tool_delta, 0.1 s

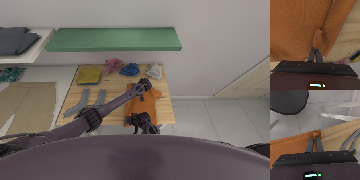R -47 695 174, -41 90 17, -91 -41 0, 10. L 10 692 430, -26 89 37, -96 -28 0, 4. Base. Head 0 58. Camera 719, 0 85 53, 100 0 0

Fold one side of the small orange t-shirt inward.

R500499499502500500512 L500499501502500499518 B500500500
